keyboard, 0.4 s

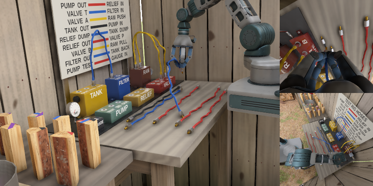R 205 309 1709, -12 99 -11, -5 -11 -99, 5, tips 0 -7 159, 9 0 160, 0 16 157, -17 0 157. Base. Camera 445, -2 26 97, 100 7 0

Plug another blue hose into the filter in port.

> a72 r24 s20 k10 e14 j15 x5
